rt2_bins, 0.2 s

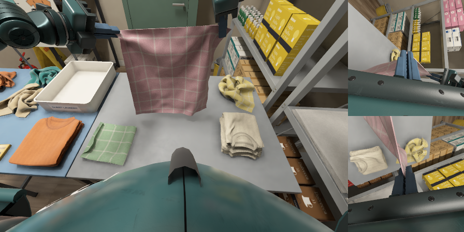R 554 -111 1186, 31 -27 -91, 95 6 30, 2. L 547 202 1181, 76 -57 -32, -5 -54 84, 2. Base. Head 3 51. Camera 105 4 1349, 63 3 -78, 5 -100 0

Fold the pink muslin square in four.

0 128 128 128 128 128 128 254 128 128 128 128 128 128 255 128 128 128 128 128
